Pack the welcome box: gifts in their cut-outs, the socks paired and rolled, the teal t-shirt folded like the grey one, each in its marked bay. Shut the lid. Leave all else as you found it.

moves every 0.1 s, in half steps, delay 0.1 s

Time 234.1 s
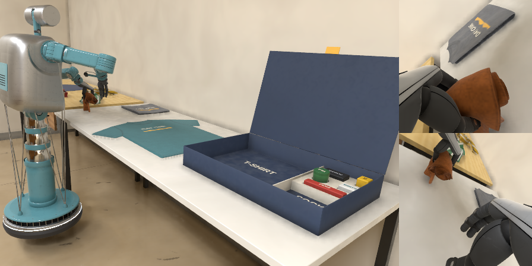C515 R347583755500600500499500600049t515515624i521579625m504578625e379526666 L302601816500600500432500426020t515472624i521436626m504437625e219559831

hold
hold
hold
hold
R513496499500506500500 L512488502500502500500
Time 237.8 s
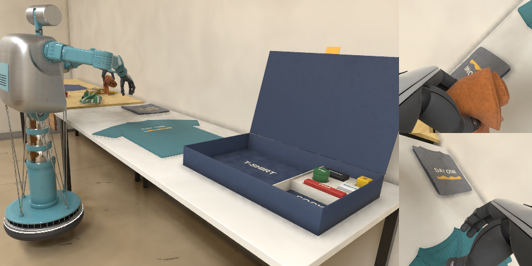C515 R389575744500600500548500588049t515515624i521579625m504578625e380520649 L340569816500600500419500441020t515472624i521436626m504437625e255543828

B500490499
B500491499
B499492499
B499493499
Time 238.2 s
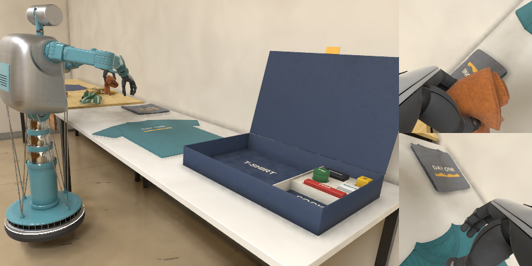C515 R392575740500600500548500588049t515515624i521579625m504578625e383520646 L343569812500600500419500441020t515472624i521436626m504437625e258543825

B500493500
B500494500
B500496500
B500498499
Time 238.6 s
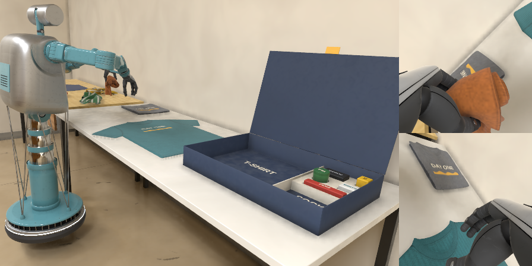C515 R394575738500600500548500587049t515515624i521579625m504578625e384520643 L345569810500600500419500442020t515472624i521436626m504437625e260543822

hold
B500499500
B499498500
B499496500
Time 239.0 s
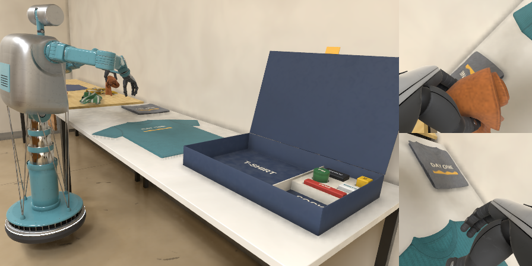C515 R394575737500600500549500587049t515515624i521579625m504578625e385520643 L346569809500600500419500442020t515472624i521436626m504437625e261543822

B500495500
B500494500
B500493499
B499491499
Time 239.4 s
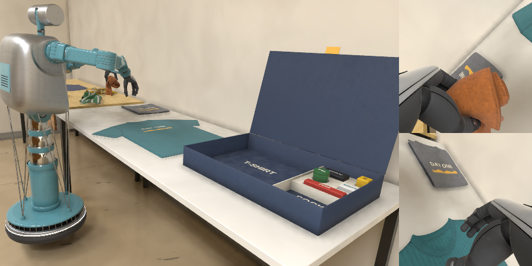C515 R396575735500600500549500587049t515515624i521579625m504578625e386520641 L347569807500600500419500442020t515472624i521436626m504437625e262543820

B499491499
B499490499
B500490499
B500490499
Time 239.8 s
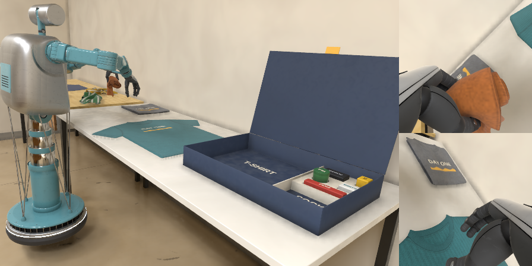C515 R398575732500600500549500587049t515515624i521579625m504578625e389520638 L350569804500600500419500442020t515472624i521436626m504437625e265543817

B499490499
B499491500
B499492500
B500492499
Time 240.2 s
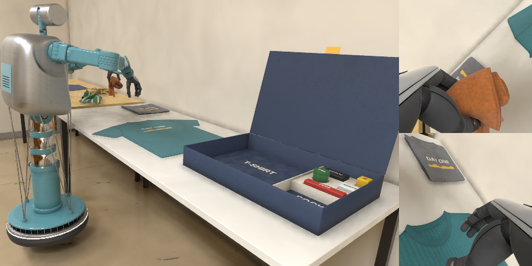C515 R401575728500600500549500587049t515515624i521579625m504578625e391520634 L353569801500600500418500442020t515472624i521436626m504437625e268543814

B500493499
B500495500
B499496500
hold
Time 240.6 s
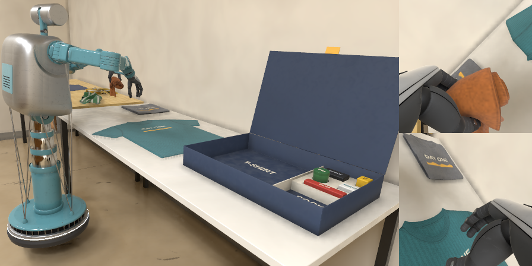C515 R404575726500600500549500587049t515515624i521579625m504578625e393520632 L356569798500600500418500442020t515472624i521436626m504437625e271543812

B500499500
B500499500
B500498499
B500496499
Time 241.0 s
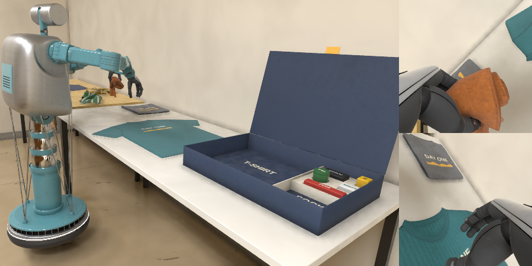C515 R404575725500600500549500587049t515515624i521579625m504578625e394520631 L356569798500600500418500442020t515472624i521436626m504437625e271543811

B500495500
B500494500
B499493499
B499492499
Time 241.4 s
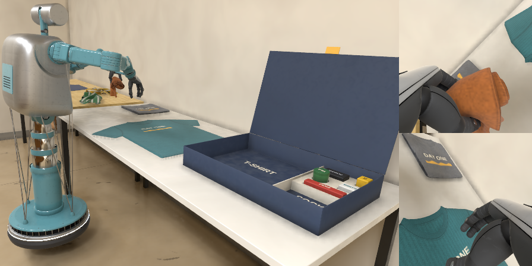C515 R405575724500600500549500587049t515515624i521579625m504578625e395520629 L357569796500600500418500442020t515472624i521436626m504437625e273543810

B499491499
B500490499
B500490499
B499490500
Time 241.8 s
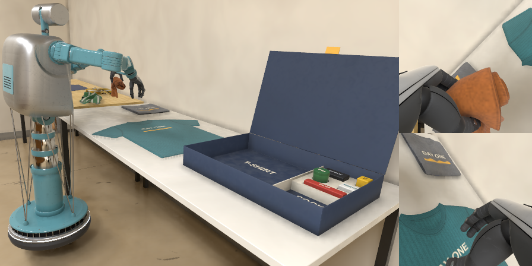C515 R408575720500600500550500587049t515515624i521579625m504578625e398520626 L360569793500600500418500443020t515472624i521436626m504437625e276543806

B499490500
B499491499
B499491499
B500492499
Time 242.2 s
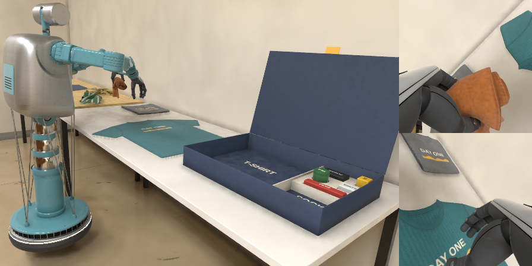C515 R411575717500600500550500587049t515515624i521579625m504578625e400520622 L363569790500600500418500443020t515472624i521436626m504437625e279543803

B500493499
B500495500
B500496500
B500497500
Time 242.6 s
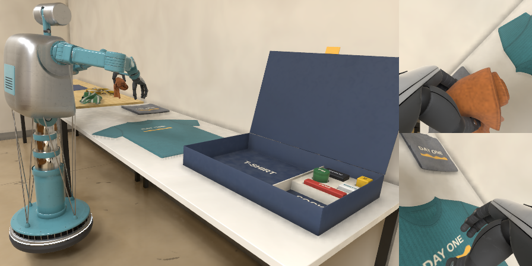C515 R413575714500600500550500587049t515515624i521579625m504578625e402520620 L366569787500600500418500443020t515472624i521436626m504437625e281543801

hold
B499499500
B499498500
B500497499
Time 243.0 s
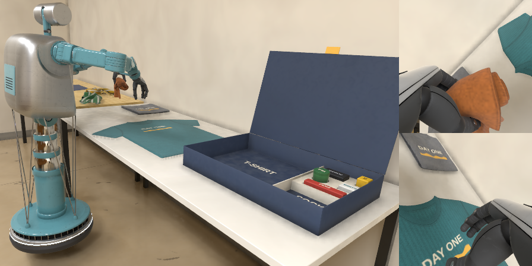C515 R414575713500600500550500587049t515515624i521579625m504578625e403520619 L366569786500600500418500443020t515472624i521436626m504437625e282543800

B500495499
B500494500
B500493500
B499492499
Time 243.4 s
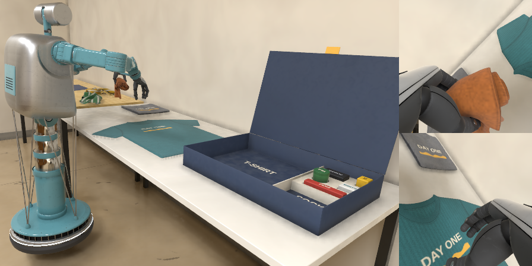C515 R415575712500600500550500587049t515515624i521579625m504578625e404520618 L368569784500600500418500443020t515472624i521436626m504437625e283543799

B499491499
B499490499
B499490499
B500490499
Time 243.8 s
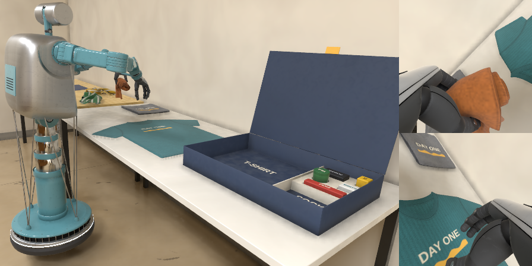C515 R418575708500600500550500586049t515515624i521579625m504578625e406520614 L371569781500600500418500443020t515472624i521436626m504437625e286543796

B500490499
B499491499
B499491500
B500492500
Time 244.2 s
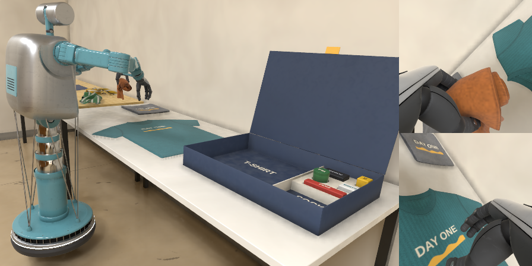C515 R421575705500600500551500586049t515515624i521579625m504578625e409520611 L374569778500600500417500444020t515472624i521436626m504437625e289543792

B500493499
B499495499
B499496500
B500497500
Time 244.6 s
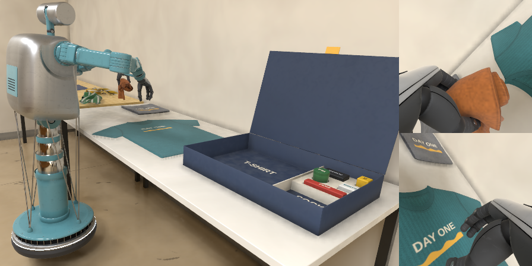C515 R423575702500600500551500586049t515515624i521579625m504578625e411520608 L376569775500600500417500444020t515472624i521436626m504437625e292543790

hold
hold
B500498500
B500496500
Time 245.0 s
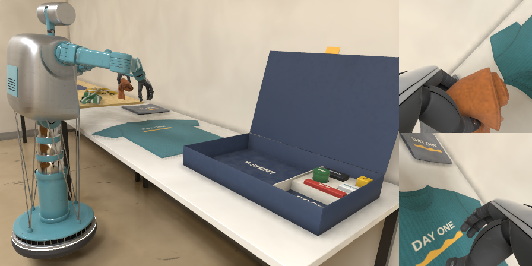C515 R424575701500600500551500586049t515515624i521579625m504578625e412520607 L377569775500600500417500444020t515472624i521436626m504437625e292543789

B499495500
B499494499
B500493499
B500492499
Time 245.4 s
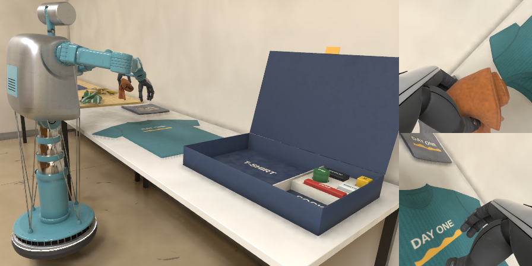C515 R425575700500600500551500586049t515515624i521579625m504578625e413520606 L378569773500600500417500444020t515472624i521436626m504437625e293543788

B499491499
B499490499
B499490500
B499490500
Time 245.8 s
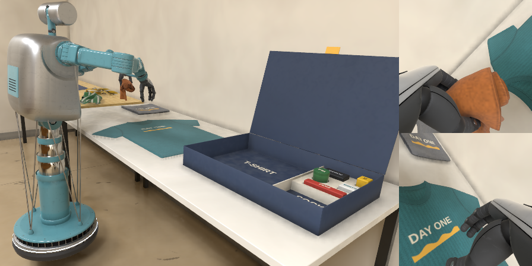C515 R427575696500600500551500586049t515515624i521579625m504578625e415520602 L381569769500600500417500444020t515472624i521436626m504437625e296543785

B500490499
B500491499
B499492499
B499492499
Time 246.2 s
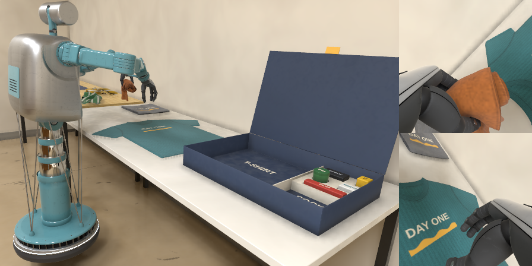C515 R430575693500600500551500586049t515515624i521579625m504578625e418520599 L384569766500600500417500444020t515472624i521436626m504437625e300543781

B500493499
B500494500
B500495500
hold
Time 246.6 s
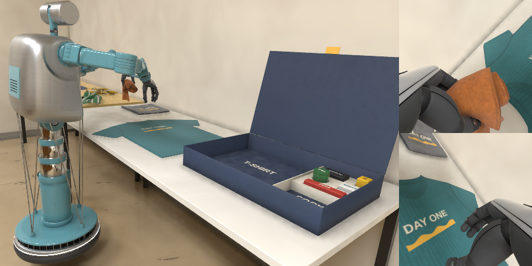C515 R433575690500600500551500586049t515515624i521579625m504578625e420520596 L386569763500600500417500444020t515472624i521436626m504437625e302543779

B500499500
hold
B499498500
B499497499
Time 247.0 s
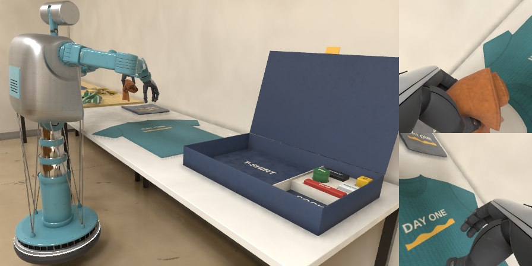C515 R433575689500600500551500586049t515515624i521579625m504578625e420520595 L387569763500600500417500444020t515472624i521436626m504437625e302543778

B500495499
B500494499
B500493500
B499492500
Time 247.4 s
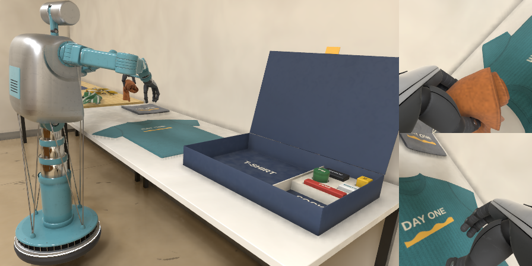C515 R434575688500600500552500586049t515515624i521579625m504578625e421520594 L388569761500600500417500445020t515472624i521436626m504437625e304543777

B499491499
B499490499
B500490499
B500490499
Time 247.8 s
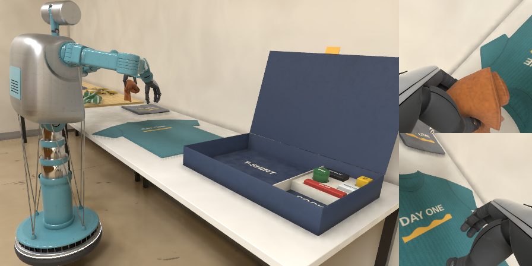C515 R437575684500600500552500586049t515515624i521579625m504578625e424520590 L391569758500600500417500445020t515472624i521436626m504437625e306543774

B499490499
B499491499
B499492500
B500492500
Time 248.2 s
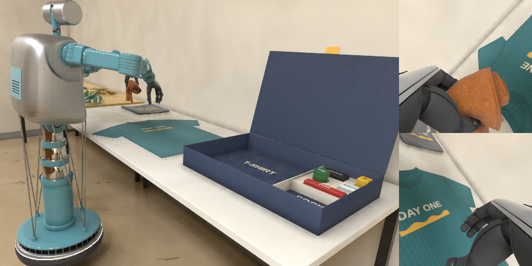C515 R440575680500600500552500585049t515515624i521579625m504578625e426520587 L394569754500600500416500445020t515472624i521436626m504437625e310543770

B500493499
B500494499
B499495500
B499497500
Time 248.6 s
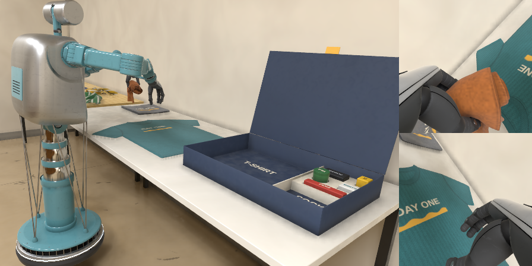C515 R442575678500600500552500585049t515515624i521579625m504578625e428520584 L396569752500600500416500445020t515472624i521436626m504437625e312543768

hold
B500499500
B500498500
B500497500
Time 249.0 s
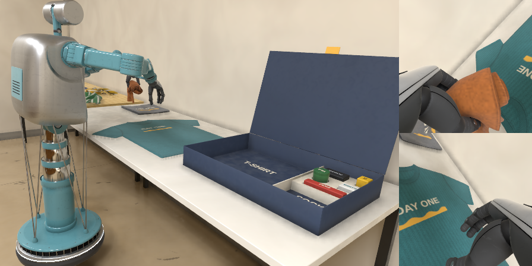C515 R442575677500600500552500585049t515515624i521579625m504578625e429520583 L397569751500600500416500445020t515472624i521436626m504437625e312543767

B500496499
B500494499
B500493499
B499492500
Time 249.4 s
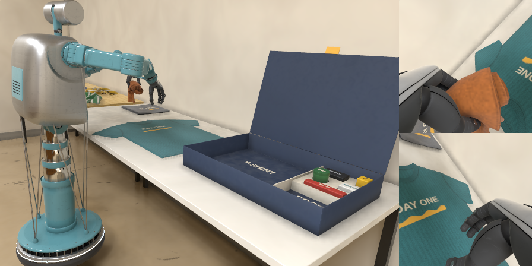C515 R443575676500600500552500585049t515515624i521579625m504578625e430520582 L398569750500600500416500445020t515472624i521436626m504437625e314543766

B499491500
B499490499
B500490499
B500490499
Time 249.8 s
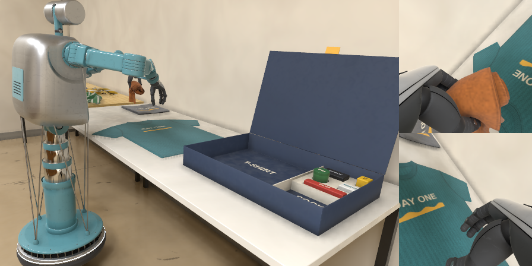C515 R446575672500600500552500585049t515515624i521579625m504578625e432520578 L401569746500600500416500445020t515472624i521436626m504437625e317543763

B499490499
B499491499
B499491499
B500492499
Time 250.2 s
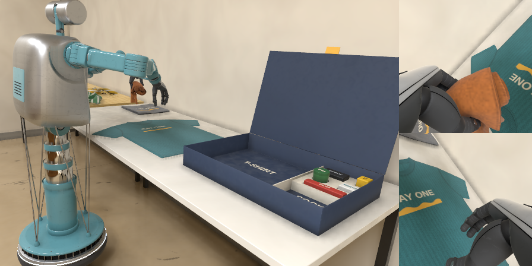C515 R449575669500600500553500585049t515515624i521579625m504578625e435520575 L403569743500600500416500446020t515472624i521436626m504437625e320543759

B500493500
B500494500
B499495500
hold
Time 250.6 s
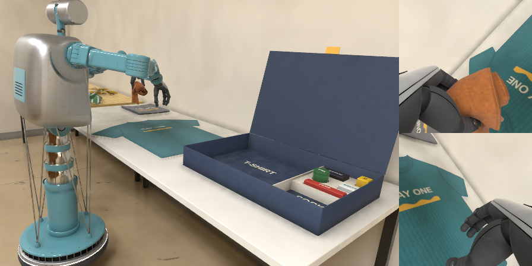C515 R451575666500600500553500585049t515515624i521579625m504578625e437520572 L406569740500600500416500446020t515472624i521436626m504437625e322543757

B500499500
hold
B500498499
B500497499
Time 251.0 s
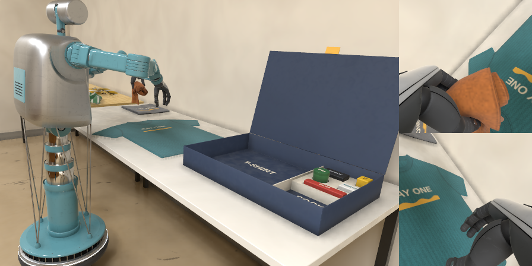C515 R451575665500600500553500585049t515515624i521579625m504578625e437520571 L406569739500600500416500446020t515472624i521436626m504437625e322543756

B500495500
B499494500
B499493499
B500492499
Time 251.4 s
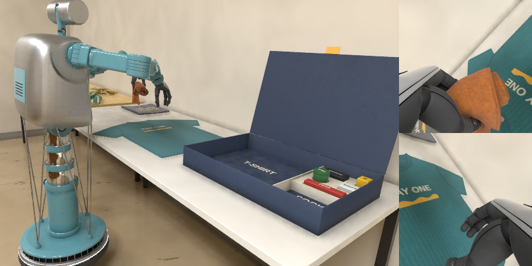C515 R453575663500600500553500585049t515515624i521579625m504578625e439520570 L408569738500600500416500446020t515472624i521436626m504437625e324543755

B500491499
B499491500
B499490500
B499490499
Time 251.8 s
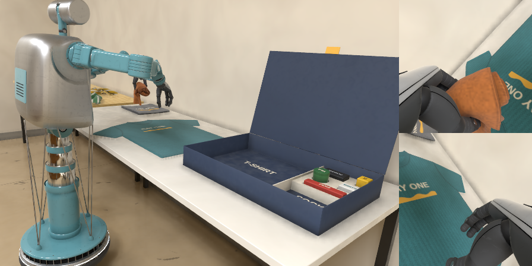C515 R455575660500600500553500585049t515515624i521579625m504578625e441520566 L410569735500600500416500446020t515472624i521436626m504437625e327543752

B499490499
B500490499
B500491499
B499492499
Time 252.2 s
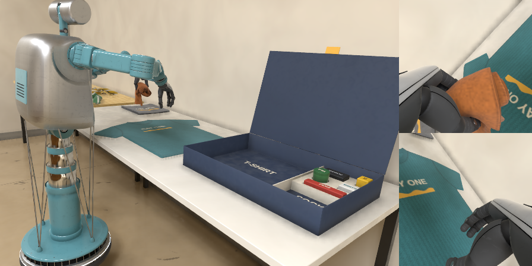C515 R458575657500600500553500585049t515515624i521579625m504578625e444520563 L413569731500600500416500446020t515472624i521436626m504437625e330543748

B499493499
B500494500
B500495500
hold
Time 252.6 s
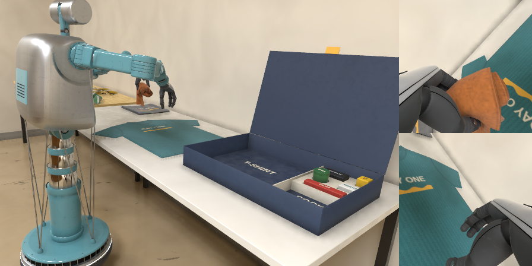C515 R460575653500600500554500584049t515515624i521579625m504578625e445520560 L416569728500600500415500447020t515472624i521436626m504437625e332543746

B500499500
hold
B500499500
hold
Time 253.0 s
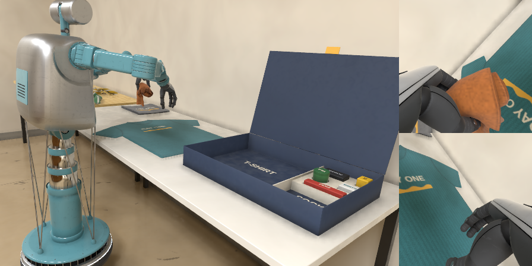C515 R461575653500600500554500584049t515515624i521579625m504578625e446520559 L416569727500600500416500447020t515472624i521436626m504437625e333543745

B500498500
B500498499
B499497499
B499497500
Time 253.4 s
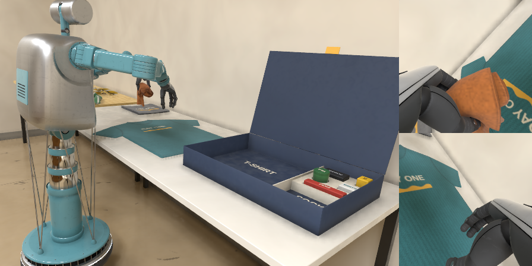C515 R461575652500600500554500584049t515515624i521579625m504578625e446520558 L417569727500600500415500447020t515472624i521436626m504437625e333543744

B500496500
B500495500
B500495500
B500495499
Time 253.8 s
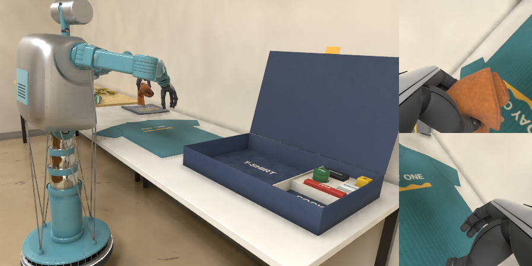C515 R462575651500600500554500584049t515515624i521579625m504578625e447520557 L418569725500600500415500447020t515472624i521436626m504437625e334543743

B499494499
B499493500
B500493500
B500493499
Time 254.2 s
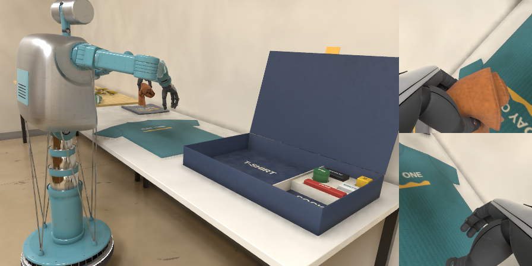C515 R464575649500600500554500584049t515515624i521579625m504578625e449520555 L420569723500600500415500447020t515472624i521436626m504437625e336543741

B499492499
B499492499
B500491499
B500490499
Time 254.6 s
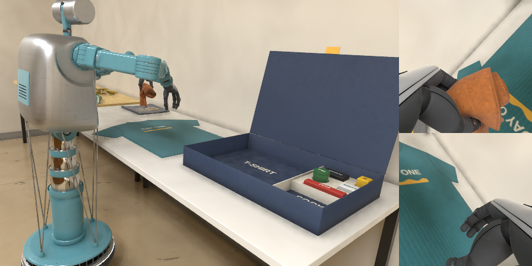C515 R466575645500600500554500584049t515515624i521579625m504578625e451520552 L422569720500600500415500447020t515472624i521436626m504437625e338543738

B499490499
B499490499
B499490500
B499489500
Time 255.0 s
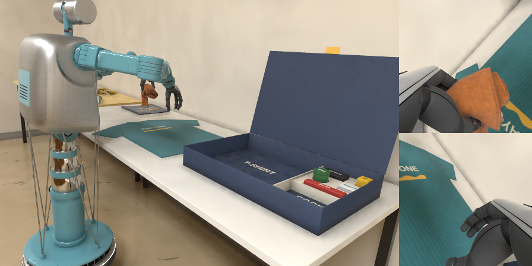C515 R469575641500600500554500584049t515515624i521579625m504578625e453520548 L425569716500600500415500447020t515472624i521436626m504437625e342543735

B499488499
B499488498
B499488499
B500487499
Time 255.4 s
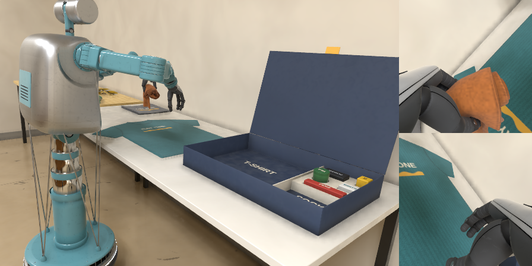C515 R472575637500600500555500584049t515515624i521579625m504578625e456520543 L429569712500600500415500448020t515472624i521436626m504437625e345543731

B500486499
B499486499
B499486499
B499486499
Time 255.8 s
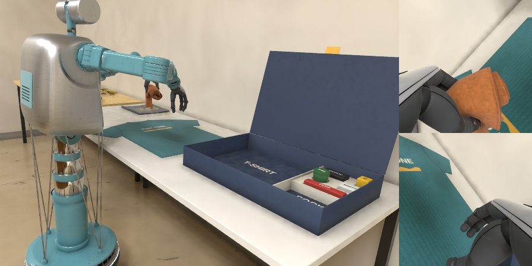C515 R476575632500600500555500584049t515515624i521579625m504578625e460520538 L433569707500600500415500448020t515472624i521436626m504437625e349543726

B499486499
B499486498
B499485498
B499484499
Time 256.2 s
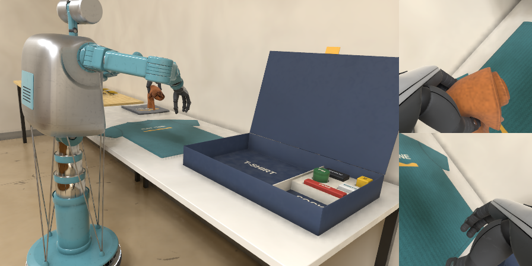C515 R480575627500600500555500583049t515515624i521579625m504578625e463520533 L437569702500600500415500448020t515472624i521436626m504437625e354543721

B499484499
B499484499
B499484499
B499484499
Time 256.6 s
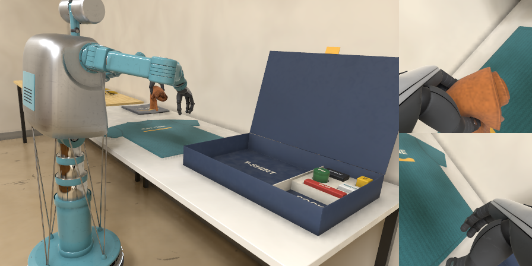C515 R485575620500600500555500583049t515515624i521579625m504578625e468520527 L442569696500600500414500448020t515472624i521436626m504437625e358543715

B498484498
B498483498
B499483499
B499483499
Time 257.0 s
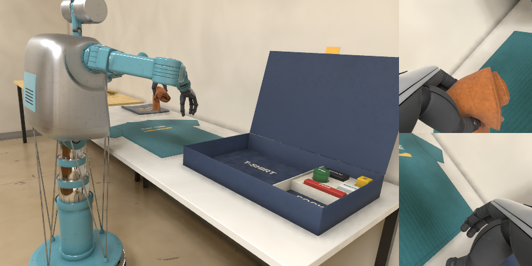C515 R489575613500600500556500583049t515515624i521579625m504578625e471520520 L447569689500600500414500449020t515472624i521436626m504437625e363543709

B499483498
B499483498
B499483499
B499483499
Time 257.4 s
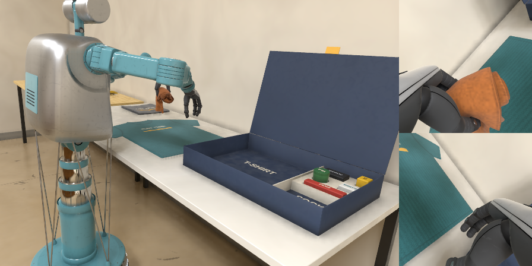C515 R493575607500600500556500583049t515515624i521579625m504578625e476520514 L451569684500600500414500449020t515472624i521436626m504437625e368543703

B499483498
B499482498
B499482499
B499483499
